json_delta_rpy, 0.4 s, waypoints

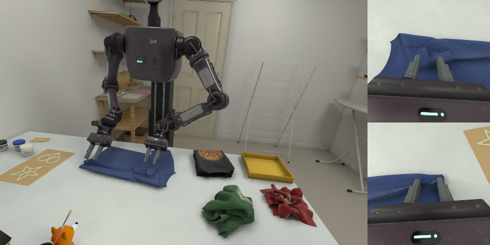R 425 -157 46, 78 0 -63, 0 -100 0, 35. L 368 127 57, 80 0 -60, 0 -100 0, 35. Base. Camera 1092 452 548, -91 -22 -34, -26 96 7

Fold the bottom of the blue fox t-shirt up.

{"right": {"position": {"x": -123.4, "y": -0.3, "z": 44.2}, "rotation": {"roll": -0.3, "pitch": 20.7, "yaw": 0.1}}, "left": {"position": {"x": -118.2, "y": 2.3, "z": 34.3}, "rotation": {"roll": 0.1, "pitch": 23.2, "yaw": -0.2}}, "base": {"forward": -0.1, "left": 0.1, "turn_left": 0.0}}
